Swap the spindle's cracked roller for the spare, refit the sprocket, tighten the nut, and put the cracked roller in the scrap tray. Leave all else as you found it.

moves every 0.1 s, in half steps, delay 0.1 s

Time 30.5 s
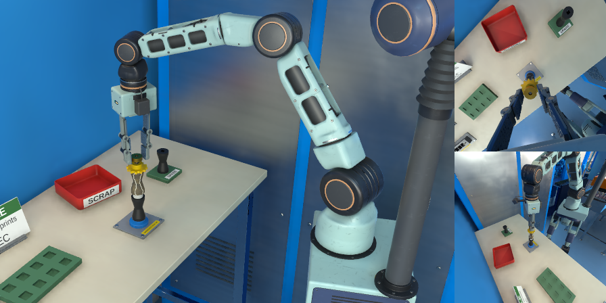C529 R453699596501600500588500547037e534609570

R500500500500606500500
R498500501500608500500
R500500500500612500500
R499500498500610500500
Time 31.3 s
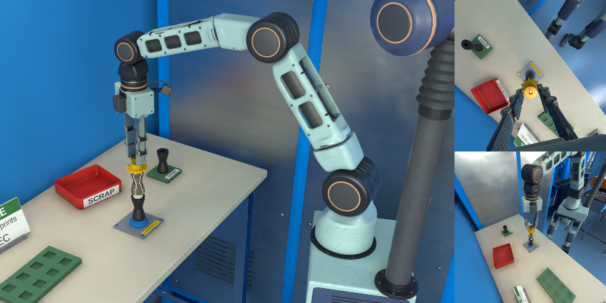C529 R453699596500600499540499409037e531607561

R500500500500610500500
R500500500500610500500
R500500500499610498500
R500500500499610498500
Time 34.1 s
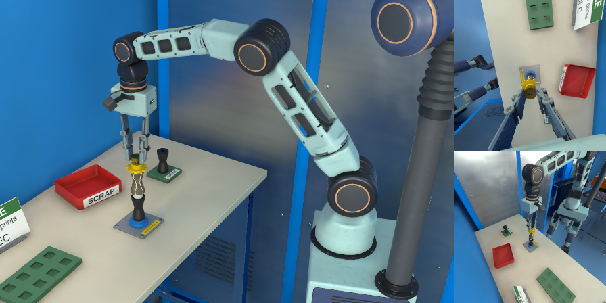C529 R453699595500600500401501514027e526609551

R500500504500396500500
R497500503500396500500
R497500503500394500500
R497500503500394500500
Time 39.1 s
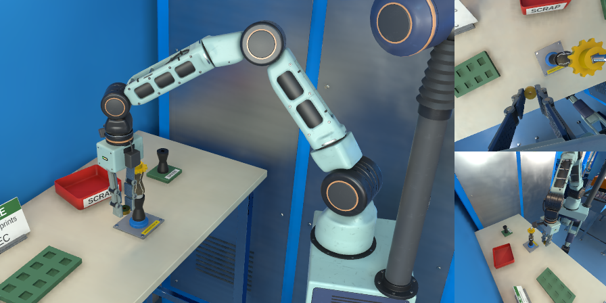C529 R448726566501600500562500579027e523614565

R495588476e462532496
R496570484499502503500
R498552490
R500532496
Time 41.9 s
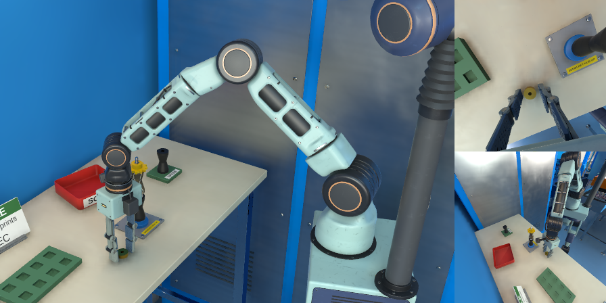C529 R447748561500600499564501577042e516622565

R509434505510504509500
R518414512518506518500
R524398521525508524503
R526396526525508524500
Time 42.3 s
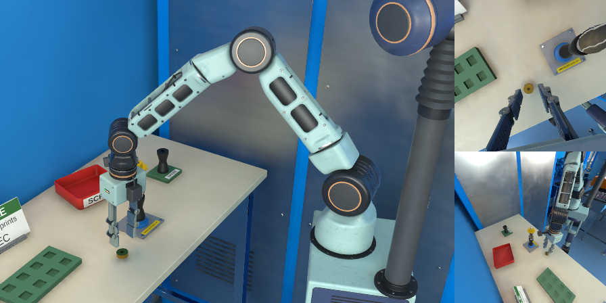C529 R450732563490599509567500575042e529607557

R524396531525508524500
R523396536527508524500
R522400543527508524500
R521402552527508524500
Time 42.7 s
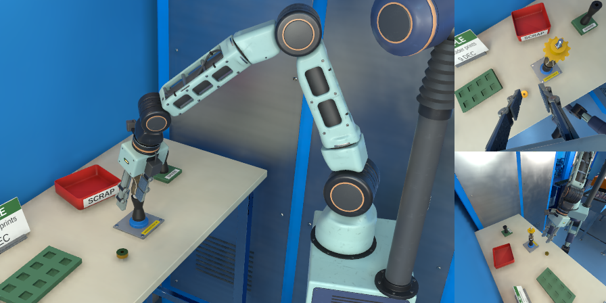C529 R454712570474593526570499571045e545598548

R516414567527508524500
R509434574525508524500
R498472574522508521500
R491506564518506517500
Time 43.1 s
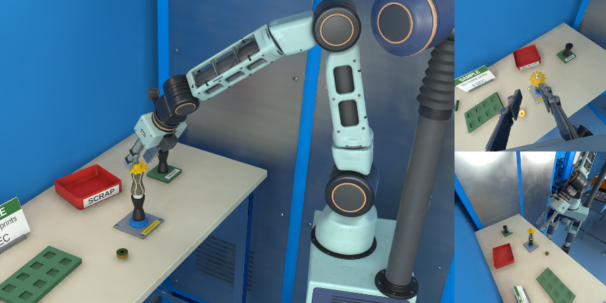C529 R458693585458578547575501566045e561592543

R487528538509502507500
R489532520505500502500
R490530513
R491526510
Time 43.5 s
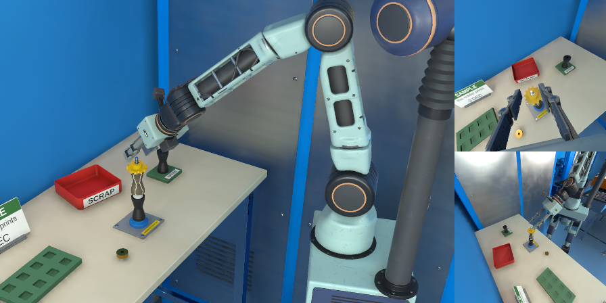C529 R455698593455572552576500565045e554594544

R494516507
hold
hold
hold
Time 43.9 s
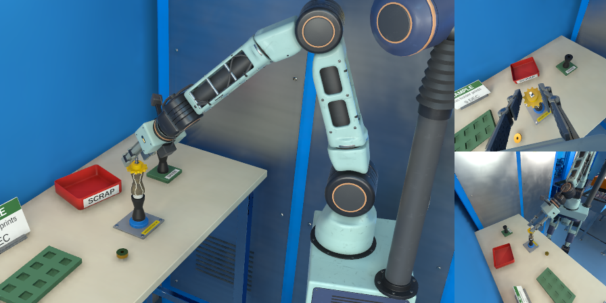C529 R454701594455572552576500565045e552595545

hold
hold
hold
R502500499
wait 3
R500504500500500500496
R500508500500500500493
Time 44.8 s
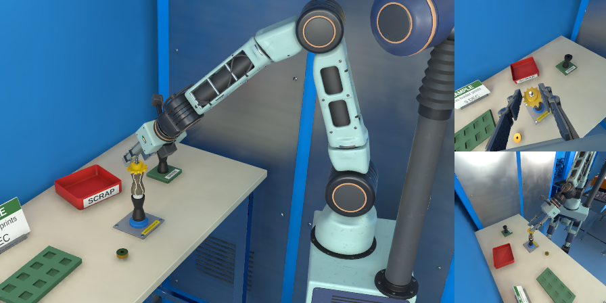C529 R455701594455572552576500565045e552595545

R502510499
R502510499
hold
hold
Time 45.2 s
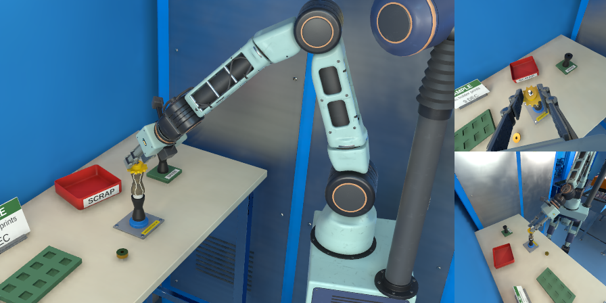C529 R455703594455572552576500565038e551595545

hold
R501500502500500500484
hold
R500500500
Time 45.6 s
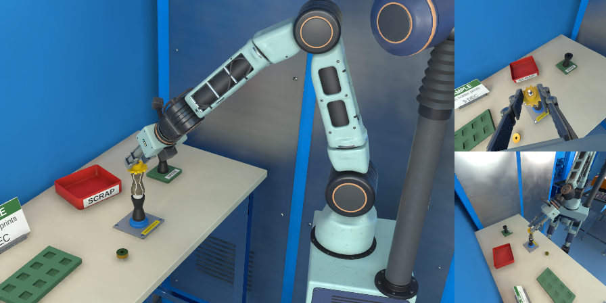C529 R455703594455572552576500565029e551595545

hold
hold
hold
R500500500500500500494
hold
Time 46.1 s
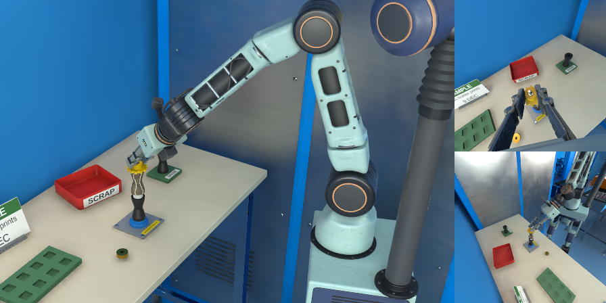C529 R455703594455572552576500565027e551595545

hold
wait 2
R500480500
R500460500
R502450499
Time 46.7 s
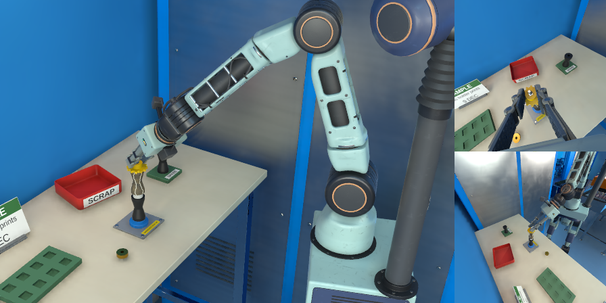C529 R455702594455572552576500565027e552595545

R497452499
R480458493500498500500
R461466483500496500500
R442496474500496500500
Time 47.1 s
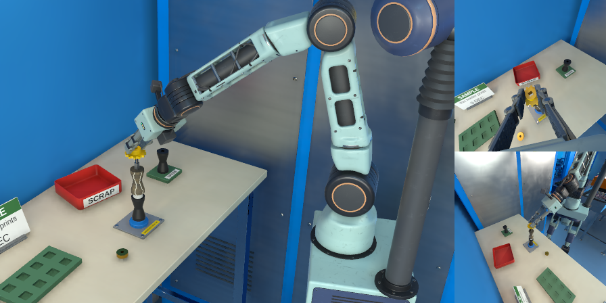C529 R452690593455572552576500566027e557593544

R431526468500494500500
R431558468500492500500
R440576470501492502500
R450588473501492502500
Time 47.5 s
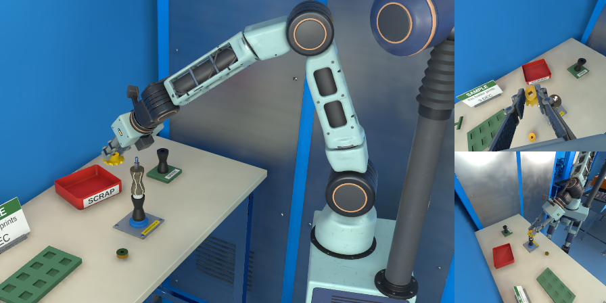C529 R438698586453573550573500569027e541599545

R455594475501490502500
R461596477499490503500
R466598479498492501500
R469600482500492500500
